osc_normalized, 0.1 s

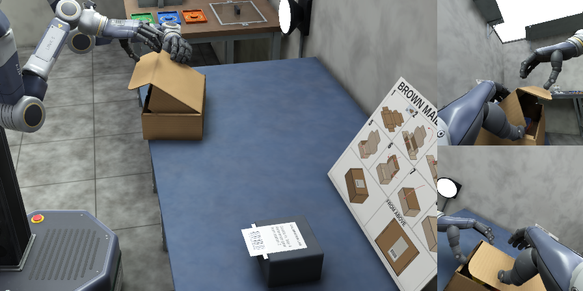R 419 38 1015, 50 9 -86, 86 -2 50, 60, tips 15 9 125, 21 85 125, 4 84 125, -12 85 122, -27 86 109. L 471 108 943, -17 -88 -45, -51 47 -73, 71, tips 18 -6 125, 21 -91 126, 3 -92 125, -12 -93 122, -27 -94 107. Base. Camera 618 -1388 1638, 0 83 -55, 100 0 0

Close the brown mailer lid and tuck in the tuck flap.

[0.002, -0.002, -0.019, 0.000, -0.015, -0.001, -0.26, 0.000, 0.000, 0.000, 0.000, 0.000, 0.000, 0.000, 0.000, 0.000, 0.000, 0.000, 0.000, 0.000, 0.000, 0.000, 0.000, 0.000, 0.000, 0.000, 0.000, 0.000, -0.81, -0.006, 0.009, -0.003, 0.000, 0.000, 0.000, 0.000, 0.000, 0.000, 0.000, 0.000, 0.000, 0.000, 0.000, 0.000, 0.000, 0.000, 0.000]
